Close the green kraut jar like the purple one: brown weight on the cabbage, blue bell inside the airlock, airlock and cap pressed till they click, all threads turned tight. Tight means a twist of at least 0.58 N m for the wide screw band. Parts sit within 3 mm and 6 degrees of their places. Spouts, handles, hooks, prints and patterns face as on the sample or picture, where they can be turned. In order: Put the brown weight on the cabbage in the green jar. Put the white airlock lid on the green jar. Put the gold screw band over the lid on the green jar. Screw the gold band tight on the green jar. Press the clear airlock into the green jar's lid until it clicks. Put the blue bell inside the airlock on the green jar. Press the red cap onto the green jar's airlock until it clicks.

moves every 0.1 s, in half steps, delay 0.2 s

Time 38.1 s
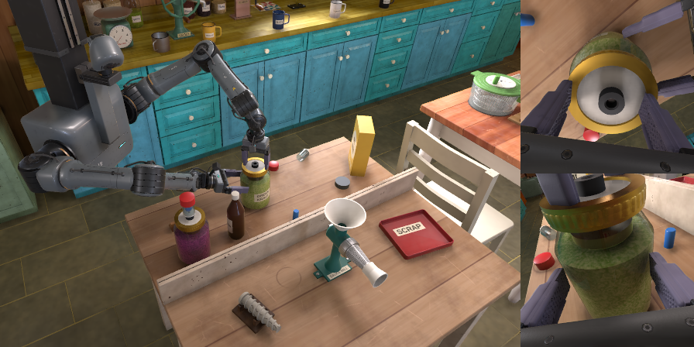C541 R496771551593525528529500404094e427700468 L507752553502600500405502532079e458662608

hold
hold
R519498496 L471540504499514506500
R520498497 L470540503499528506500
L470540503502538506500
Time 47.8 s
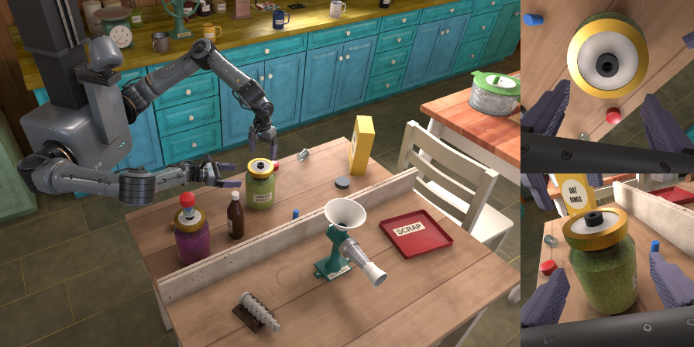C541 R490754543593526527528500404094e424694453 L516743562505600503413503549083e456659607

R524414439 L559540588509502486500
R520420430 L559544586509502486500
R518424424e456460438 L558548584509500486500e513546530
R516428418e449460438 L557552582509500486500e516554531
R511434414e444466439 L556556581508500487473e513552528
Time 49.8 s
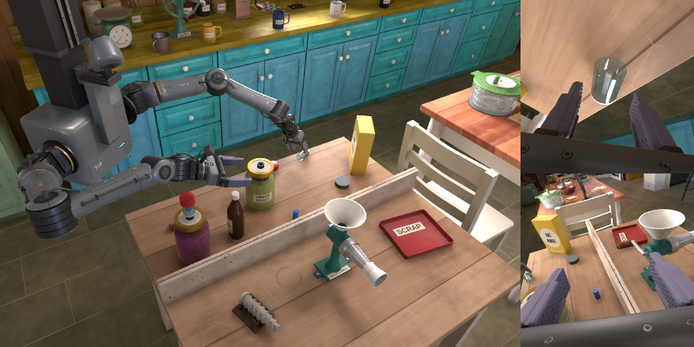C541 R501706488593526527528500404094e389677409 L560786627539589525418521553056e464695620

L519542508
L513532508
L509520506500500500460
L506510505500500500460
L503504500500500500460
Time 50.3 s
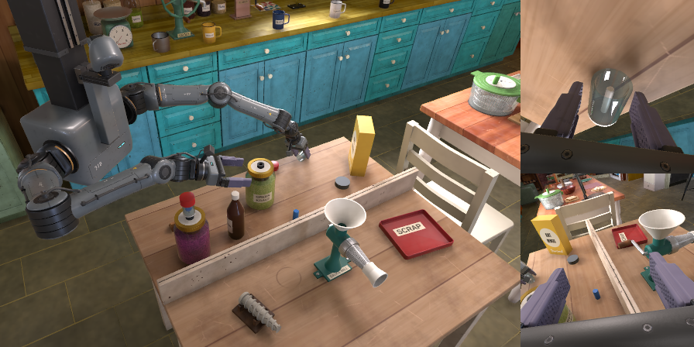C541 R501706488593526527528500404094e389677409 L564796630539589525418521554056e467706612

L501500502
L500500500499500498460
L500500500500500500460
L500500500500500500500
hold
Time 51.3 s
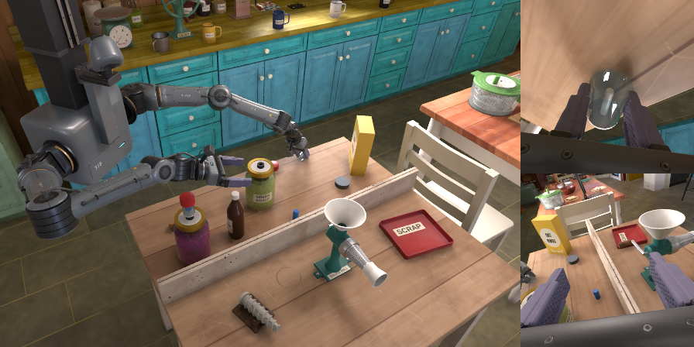C541 R501706488593526527528500404094e389677409 L564797630539589525418521553040e467708610

L468422454483492488500
L456422438478490484500
L454424429476490481500
L453426428474490482500e453476578
L453428428472488483500e454500572
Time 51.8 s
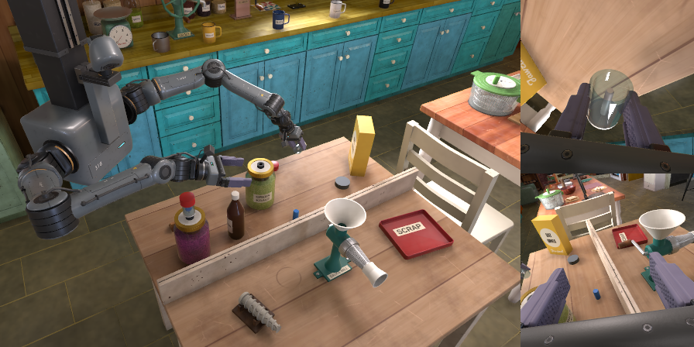C541 R501706488593526527528500404094e389677409 L557776619548586516418537544040e460689628

L453432428471488482500
L452434426471488482500
L451436424471490482500
L450440423470490480500
L450444423468488481500
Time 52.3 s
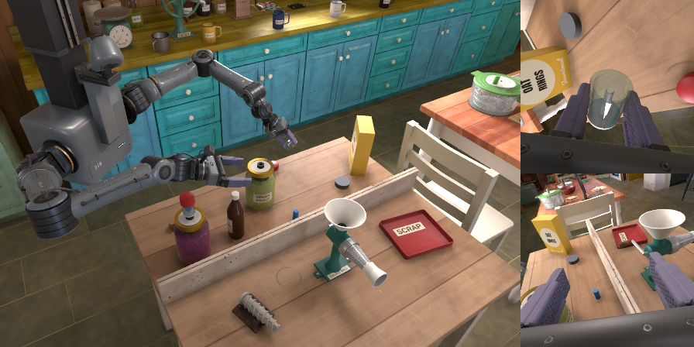C541 R501706488593526527528500404094e389677409 L544757598562578501424561523040e448686646

L448446421468490484500
L450452423468492484500
L450456423468490484500e495494504
L448460421468490484500e500492497
L448462421467492482500e507490490
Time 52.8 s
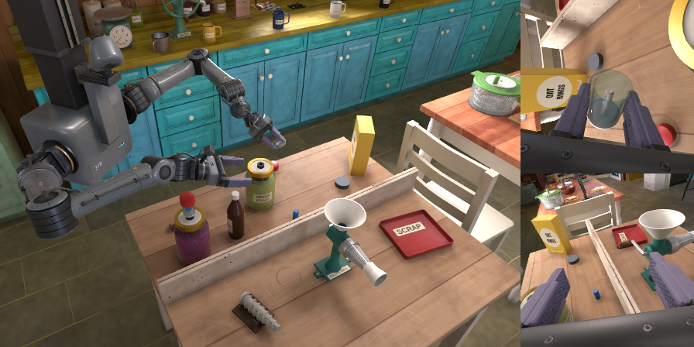C541 R501706488593526527528500404094e389677409 L530742577576564486435576495040e442687652

L449468426468494484500
L453472430469494486500
L462480443476494488500
L473486460480494493500
L486494481470488503500
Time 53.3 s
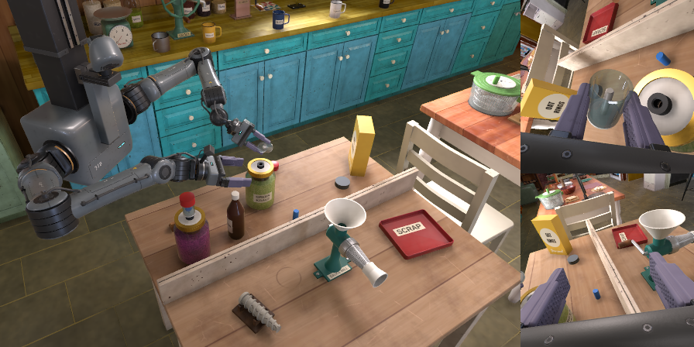C541 R501706488593526527528500404094e389677409 L516733556585546475448579467040e445685649

L496500495457480512500
L500500500445474516500
L500500500437470520500e501506502
L500500500431468522500
L501500502433466520500
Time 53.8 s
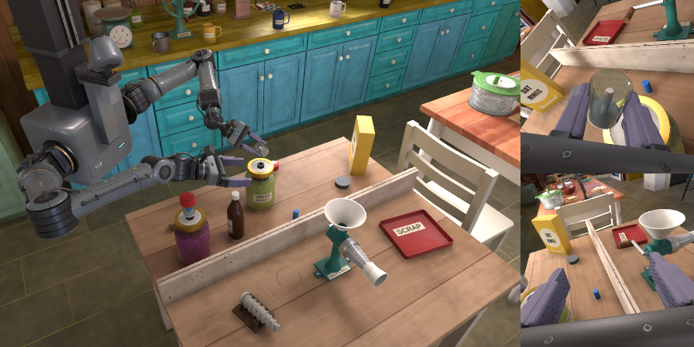C541 R501706488593526527528500404094e389677409 L513732552587542474453555431040e448686646

L501500502440470520500
L502500499452476516500
L500500500472486509500
hold
hold
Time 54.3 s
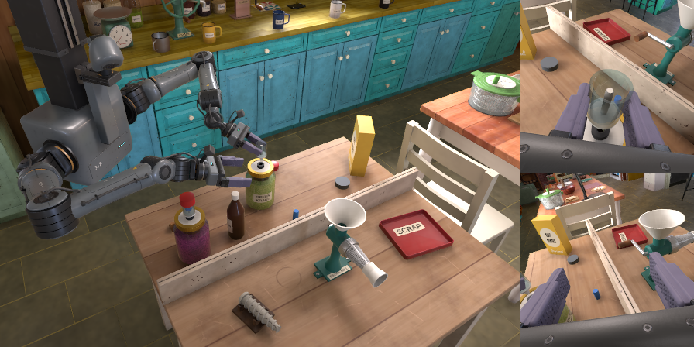C541 R501706488593526527528500404094e389677409 L514731552587542474470502405040e448688647

hold
L500516500e498500501
L498532501
L498532501
L498526501
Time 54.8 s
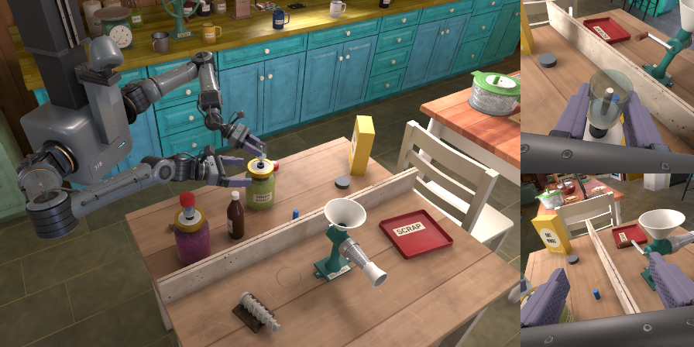C541 R501706488593526527528500404094e389677409 L514734553587542474471501404040e448688647

L500522500
L500522500
L498524501501500504500
L496526501503500508500
L492536503504500509500
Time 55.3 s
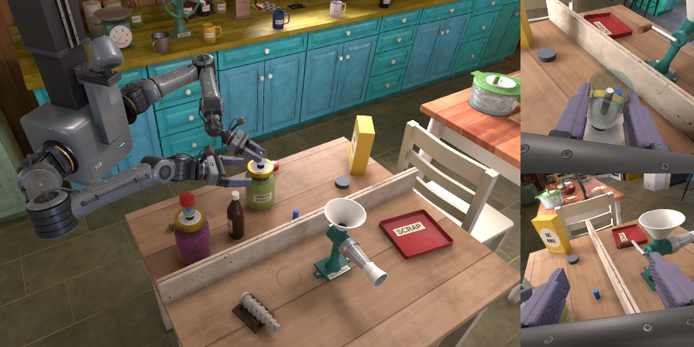C541 R501706488593526527528500404094e389677409 L513740553587542474471501404040e448692648

L490546503505502514500
L490548503
L490546503
L492530503503502508500
L494518502504502505500
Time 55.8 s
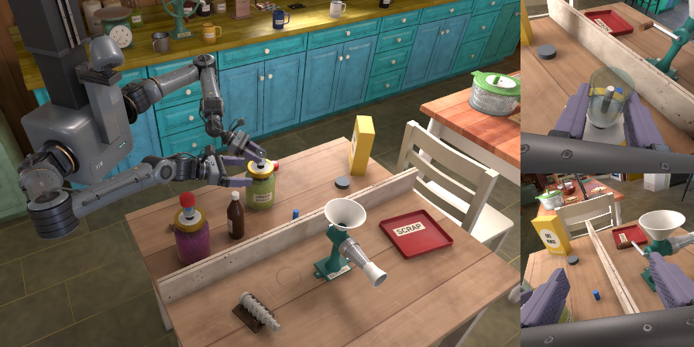C541 R501706488593526527528500404094e389677409 L513742553586543474471500404040e448692647

L496508501501502502500
L497500500500500500500
L500498500
hold
hold
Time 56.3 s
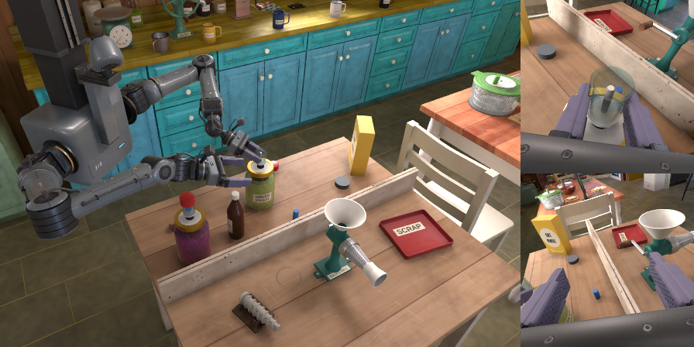C541 R501706488593526527528500404094e389677409 L513742553586543474471500404040e448693648

hold
L502496499500500497500
L502496499499500496500
hold
hold
hold
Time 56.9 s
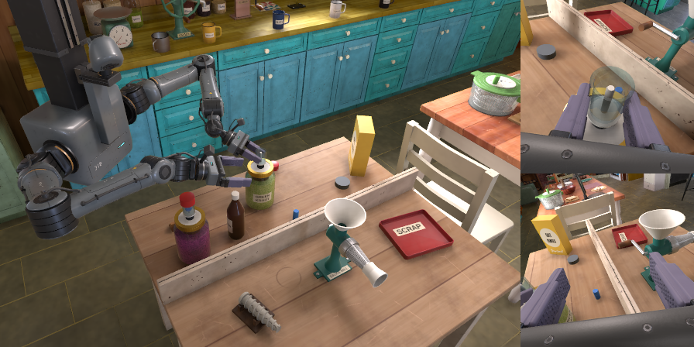C541 R501706488593526527528500404094e389677409 L513741553586543474471500404040e448693648

L500500500500500497520
hold
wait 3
L499500498500500500500
L496498501
L479486506
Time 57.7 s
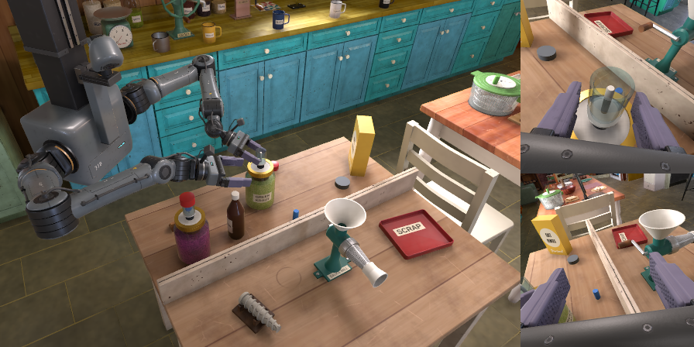C541 R501706488593526527528500404094e389677409 L513741553587542474471500404060e447693648

L463472510e495480504
L461452502500500503500e508458484
L473436488500498507500
L510432467502494513500
L543440448503492518500
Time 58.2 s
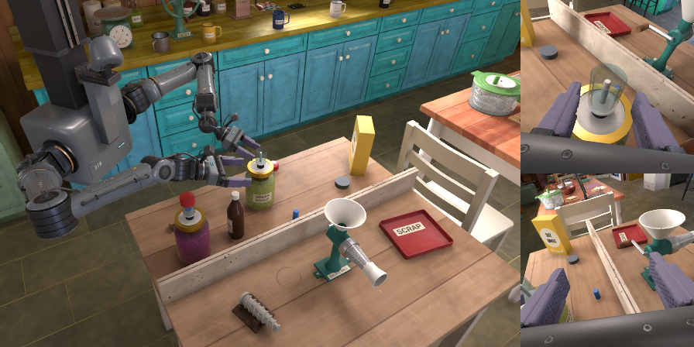C541 R501706488593526527528500404094e389677409 L506735554586543474471500404060e447688647

L562448436502490519500
L565462434503490520500e526436405
L569484436504488525500e523444400
L573504438504488525500e526472398
L569538446505488526500
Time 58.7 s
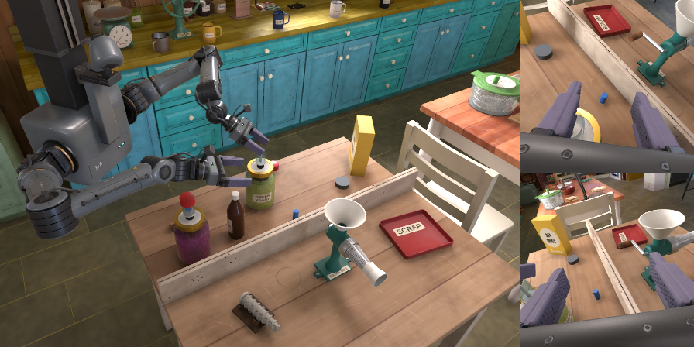C541 R501706488593526527528500404094e389677409 L517721540580557480478498403060e456672626

L560566457505488526489
L551586472502488523500
L544596482503490520500
L536604491503492518500
L529606496502492516500
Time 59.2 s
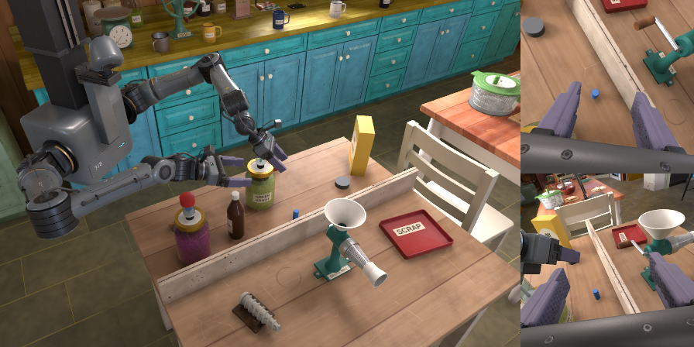C541 R501706488593526527528500404094e389677409 L535732527565575491490497400056e464673601

L523606500504492515500
L520604503502494513500e510548457
L518600504501494512500
L515592506502494509500
L509576506502496509500
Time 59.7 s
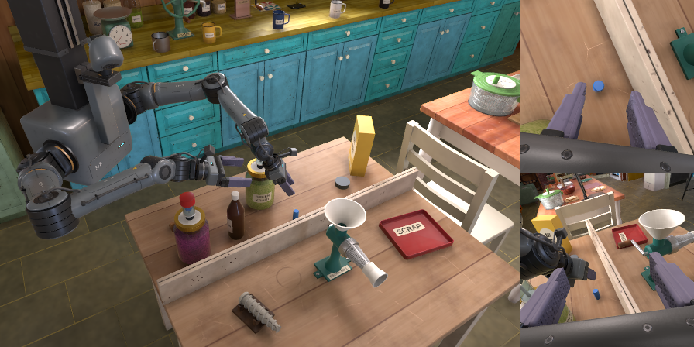C541 R501706488593526527528500404094e389677409 L543761526553585498499499400049e468687587

L506558505500498507500
L505532504
L501510502
hold
hold
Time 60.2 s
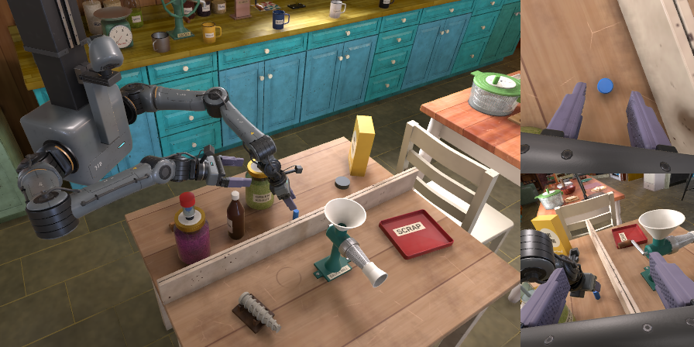C541 R501706488593526527528500404094e389677409 L546779527547588501502500400049e468697581

L508516501
L517534502
L518542501
L518538501500498500468
L516528501
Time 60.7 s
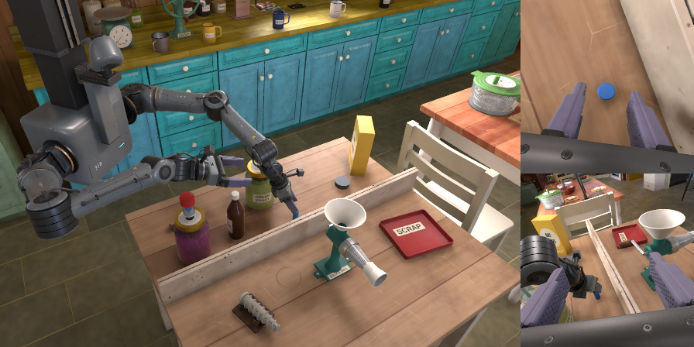C541 R501706488593526527528500404094e389677409 L548784527547588501502500400049e468700580

L510520500
L506510501
hold
hold
hold
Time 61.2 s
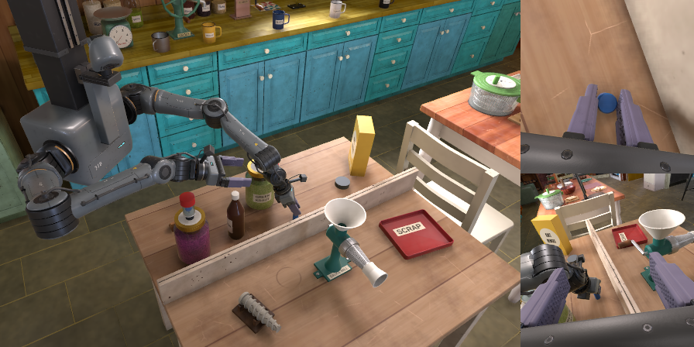C541 R501706488593526527528500404094e389677409 L551790528547588501503500400022e467705575

hold
L500500500500500500494
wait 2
L499476498500502500500
L499446498500504500500
L500420500501512502500
L497406502501522502500
L489396506501528502500
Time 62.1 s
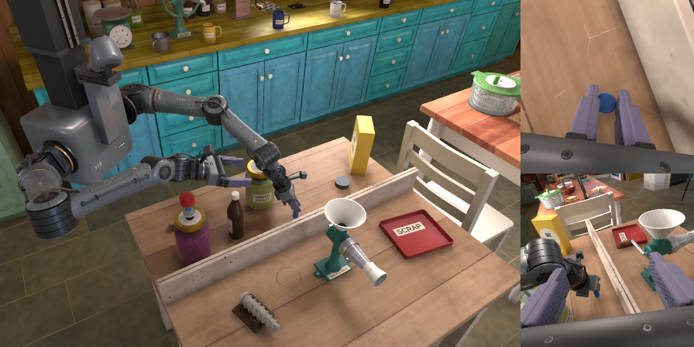C541 R501706488593526527528500404094e389677409 L551784527547588500501500400022e468701577

L483398510500532503500e498430557
L474402515500532503500
L466406521500532503500
L459410528501532502500
L452414533500532500500
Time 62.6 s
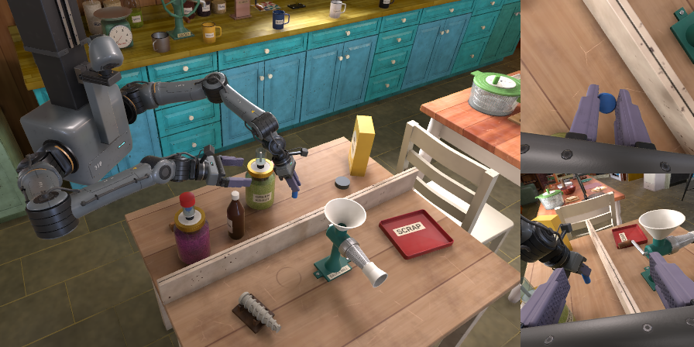C541 R501706488593526527528500404094e389677409 L547757529545589489475500403022e467684591

L448420537498532501500
L444424542498530501500
L440428543500530500500
L435434546500528500500
L433440548500526500500
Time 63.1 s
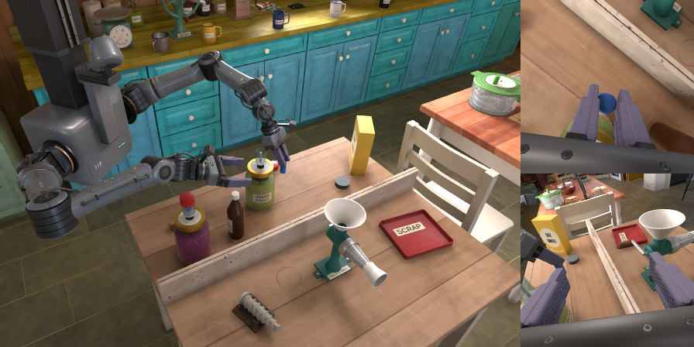C541 R501706488593526527528500404094e389677409 L534733539539589476448500415022e461672613

L436448548500524500500e460486567
L449460538498520501500e467488552
L465474526498514501500e475490534
L482488513
hold
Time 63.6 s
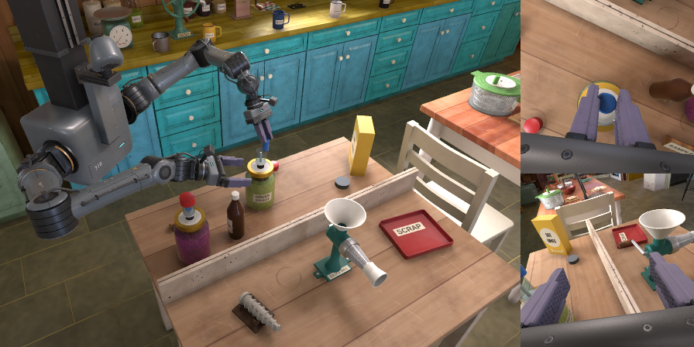C541 R501706488593526527528500404094e389677409 L516718551533588467429500429022e451668633

hold
hold
L496522498
L490544497499500498500
L493556498
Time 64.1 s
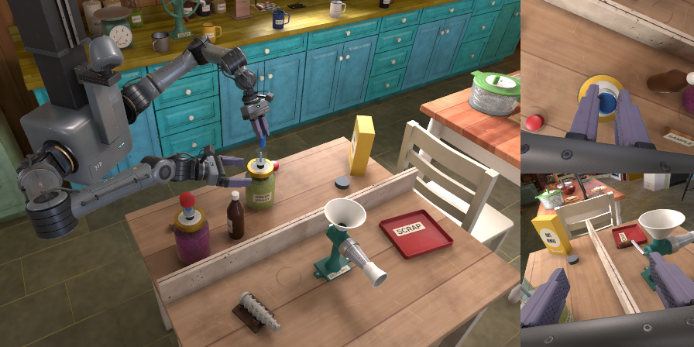C541 R501706488593526527528500404094e389677409 L514716552532588466427500431022e449668635

L497556500
L500544500
L500530500500500500519
L500516500
hold
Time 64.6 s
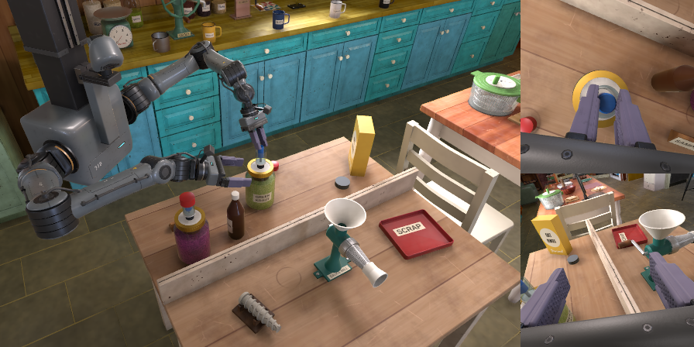C541 R501706488593526527528500404094e389677409 L513729552533588465427500431022e450674638

L501504502
hold
hold
hold
hold
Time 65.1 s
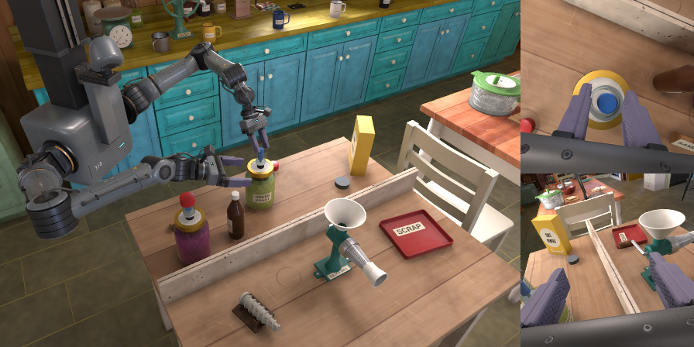C541 R501706488593526527528500404094e389677409 L513731552533588465427500431041e450675638

hold
L492480506
L486460518500498500500
L483462540500490500500e476488525
L482482563502480503500e472498536
L489514578502472503500e473514540
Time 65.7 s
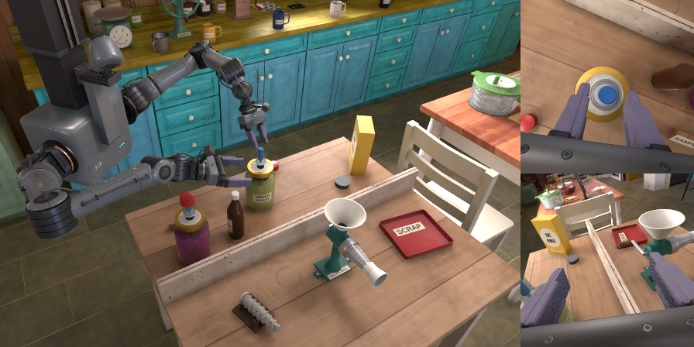C541 R501706488593526527528500404094e389677409 L511726555534588466428500430041e449674639

L497542582502468503500
L503560580501466504500
L508568577501466504500
L513572570502470503500
L516576565502472503500
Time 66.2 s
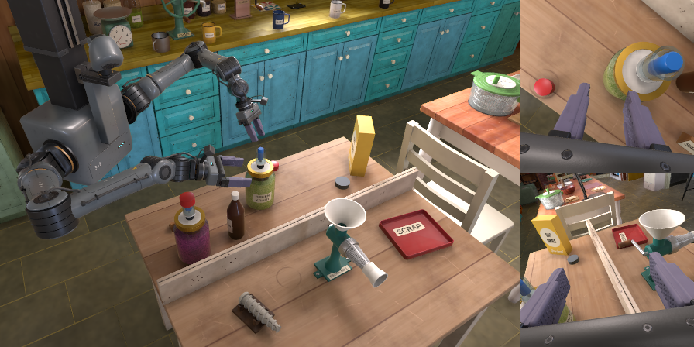C541 R501706488593526527528500404094e389677409 L509735576539589477451499413041e442679651

L520580563501472502500
L522582559501474502535
L524582555503474500500e496520508
L526584551502476499500e500518503
L526584548500478500500
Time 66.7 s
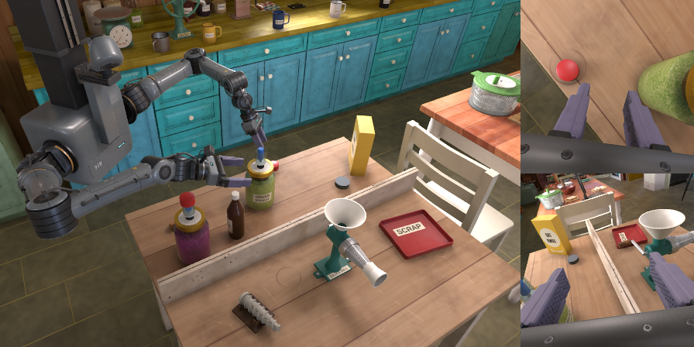C541 R501706488593526527528500404094e389677409 L514757594541591489475499403041e438689656

L525586546500478500500
L526580541502480499500
L524574535502482499500
L520560527500486500500
L514544519500490500500
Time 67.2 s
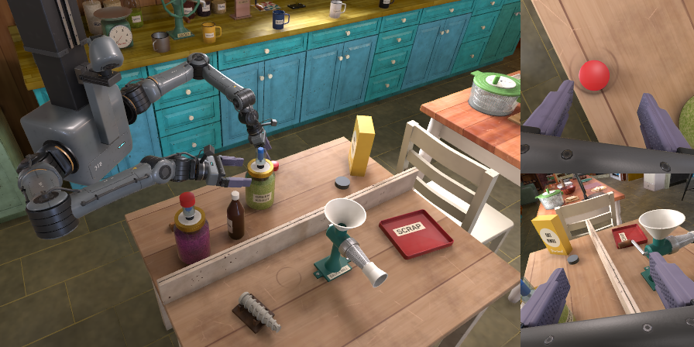C541 R501706488593526527528500404094e389677409 L521780606542591499496500400076e440694656

L508522511
hold
L500500500
hold
L500504500
L507518500
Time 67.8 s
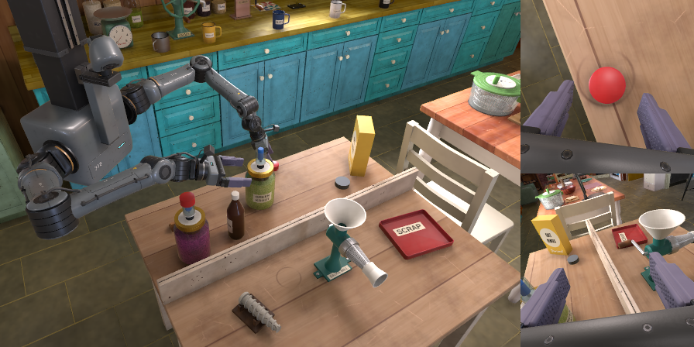C541 R501706488593526527528500404094e389677409 L524788610542591501502500400076e442697654

L516534501
L520540500
L520540500500500500460
L514532499499500498460
L510522500499500498460
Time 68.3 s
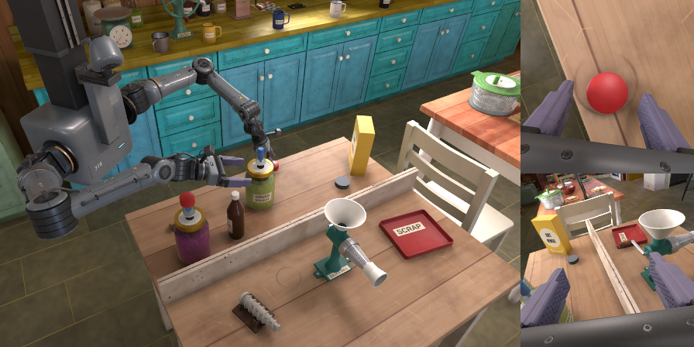C541 R501706488593526527528500404094e389677409 L527794610542591501502501400076e445699651

hold
L502502499500500500460
L500500500500500500460
L500500500500500500490
L498500501500500500490
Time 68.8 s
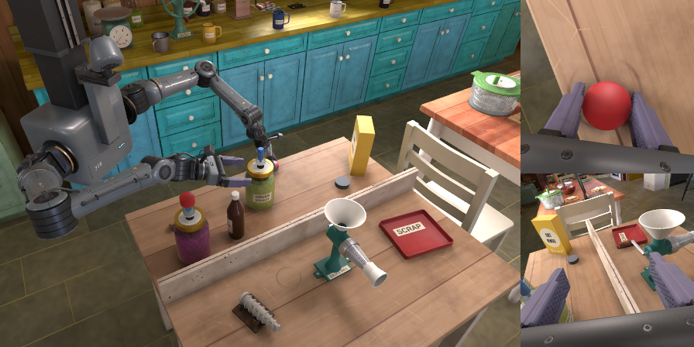C541 R501706488593526527528500404094e389677409 L529799610543590501502500400049e447700649

L500500500500500500490
hold
L500500500
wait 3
L499474498
L498444494
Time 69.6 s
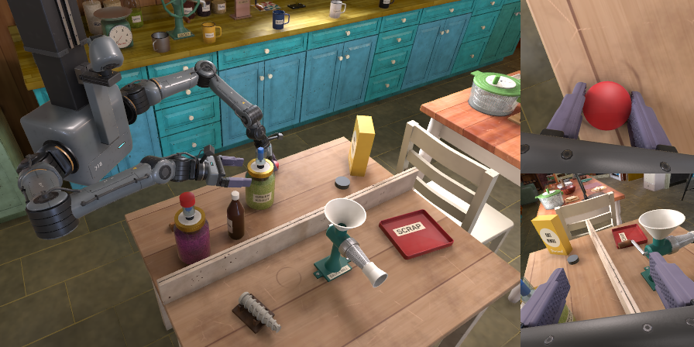C541 R501706488593526527528500404094e389677409 L529799610543590501502500400049e447700649

L495420484500506500500
L490408470501510502500
L484404459501514502500
L484402455500516503500
L482404453500516503500
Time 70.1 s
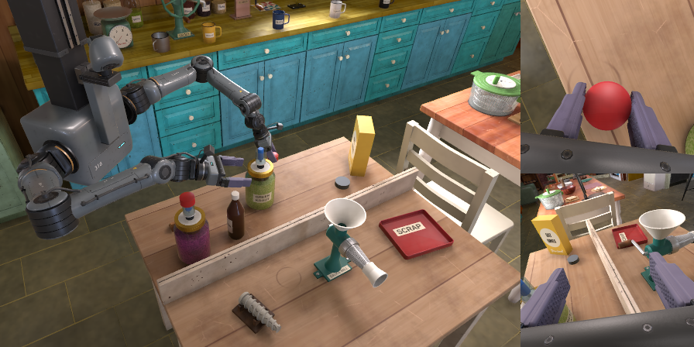C541 R501706488593526527528500404094e389677409 L527780605543590499497500400049e444696652

L482406449501516502500
L479408446500518500500e506462485
L478408444500518500500
L478410441500520500500
L478414437501520502500
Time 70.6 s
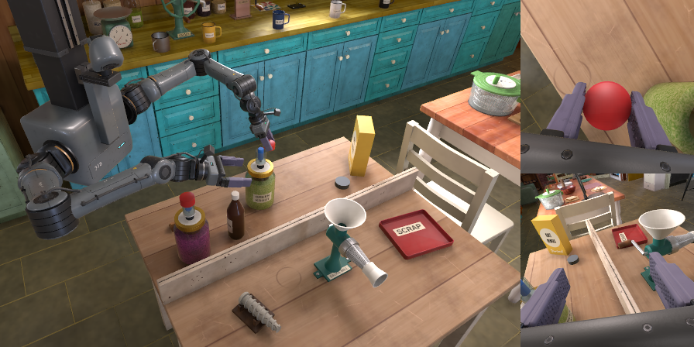C541 R501706488593526527528500404094e389677409 L522754591541591492481500402049e444688651

L475418434498522501500e507446472
L473424430498524501500e498432471
L472430426500526500500e498432467
L471440424500526500500e498440464
L475456436500522500500e501460472
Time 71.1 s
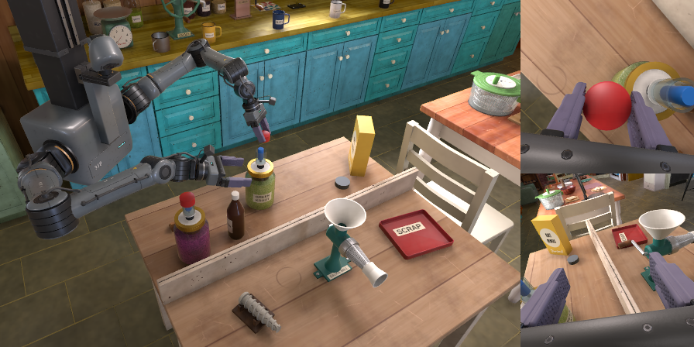C541 R501706488593526527528500404094e389677409 L515731573538591484461500408049e445674644

L482474453500516500500e503480480
L491488474
hold
hold
hold
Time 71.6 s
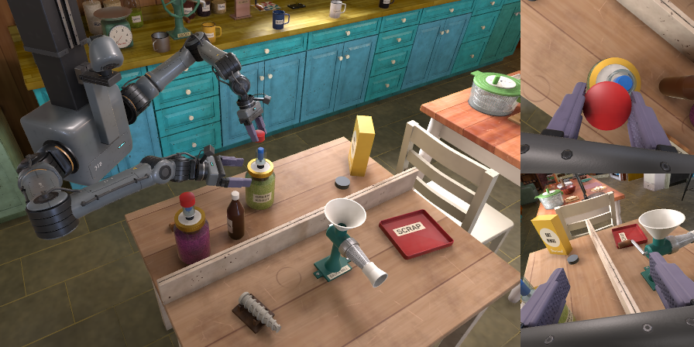C541 R501706488593526527528500404094e389677409 L511723560536591478448500415049e446664637

hold
L507506480499500498500
L513514460
L513524460
L510528470
L504528485
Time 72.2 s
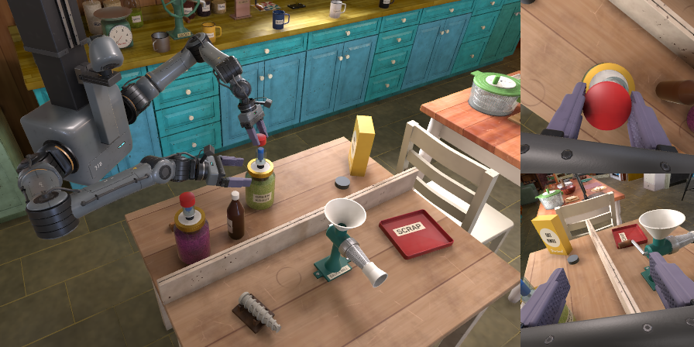C541 R501706488593526527528500404094e389677409 L512725555536591478448500415049e448664634

L501524494
L500524500
L500522503
L498522501501500502500
L497524502
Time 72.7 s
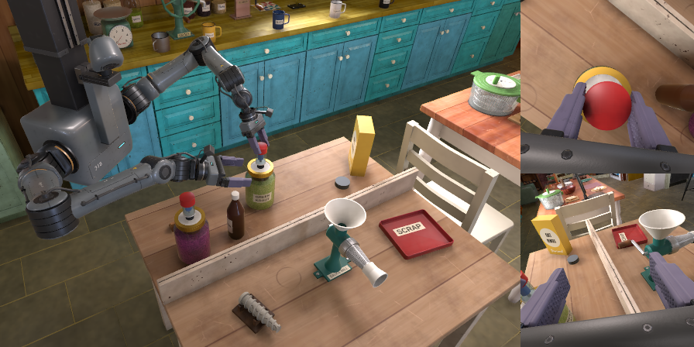C541 R501706488593526527528500404094e389677409 L513732552536590478448500415049e451666631

L494534505504500505500
L492544506
L492546506
L492540506
L495516504
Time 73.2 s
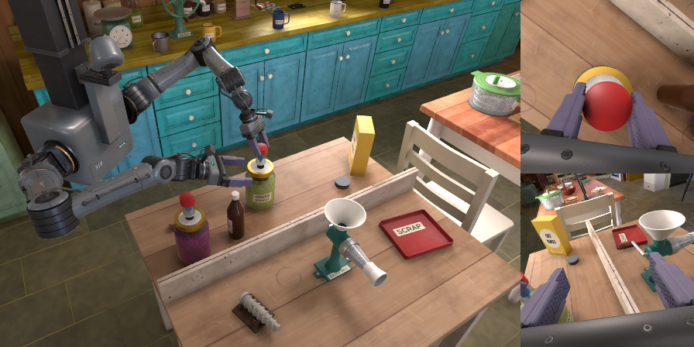C541 R501706488593526527528500404094e389677409 L513735552536591478447500415049e451667632

L497506502501500502500e499494496
L498498501
L500490500500500500500
hold
hold
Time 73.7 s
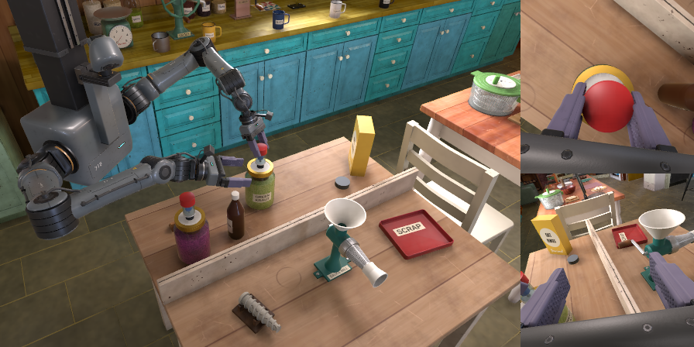C541 R501706488593526527528500404094e389677409 L513735553536591478448500415049e451667631

L502492499
L502494499499500498500
hold
L500496500
hold
hold
L500498500
L500500500500500500519
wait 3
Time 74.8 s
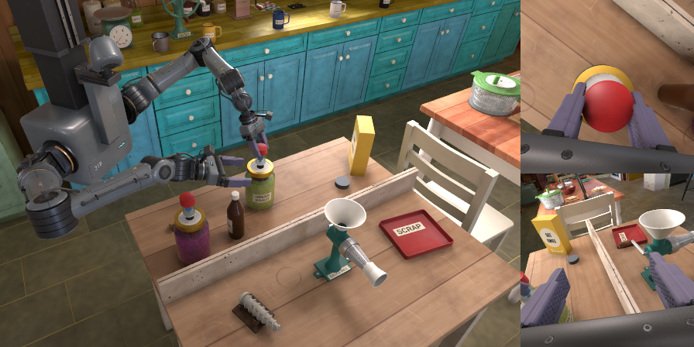C541 R501706488593526527528500404094e389677409 L513735552536591478448500415049e451667631

L497498502
L492478506
L484456512
L475434516
L467424520e471472522
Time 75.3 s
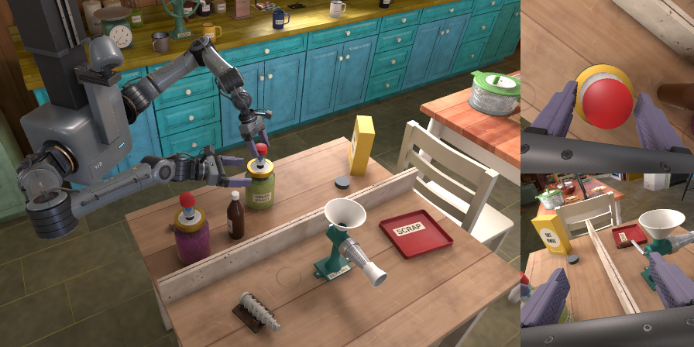C541 R501706488593526527528500404094e389677409 L512733553536591478448500415068e451667632

L464444522e467470522
L467474522e470478523
L480492513e482490513
hold
hold
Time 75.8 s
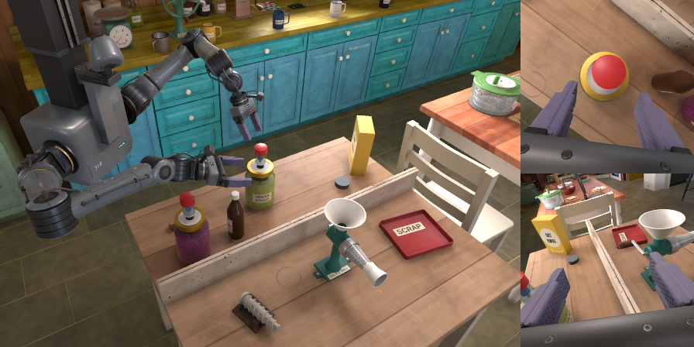C541 R501706488593526527528500404094e389677409 L504718558536590478448500415068e443660638

hold
L500500500
hold
hold
hold
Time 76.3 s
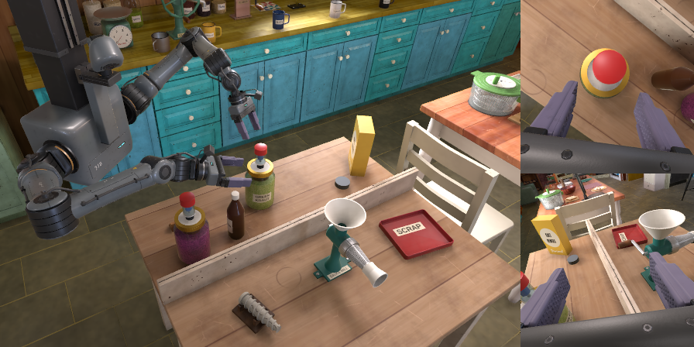C541 R501706488593526527528500404094e389677409 L503718559536591478448500415068e442660638

hold
hold
hold
hold
hold
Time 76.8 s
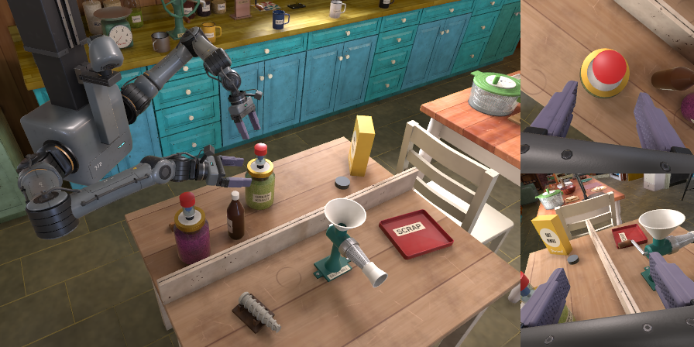C541 R501706488593526527528500404094e389677409 L503718559536591478448500415068e442660638

done
